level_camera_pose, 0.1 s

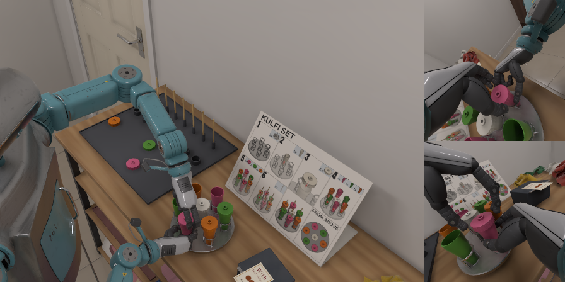R -72 1015 733, 23 44 87, 97 0 -26, 15, tips 15 26 124, 16 68 125, 6 45 63. L -71 958 737, 0 100 1, -46 -1 89, 55, tips 15 -11 125, 21 -82 126, 4 -81 125. Base. Camera 1083, 0 67 74, 100 -1 0
R482754433523544587597500474015t500500500i500500500m500500500 L482740434500600501454499589055t500500500i500500500m500500500 B500500500

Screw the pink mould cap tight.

R482754433523544587597500474000t501522494i503479493 L482740434500600501426499567055i500499500
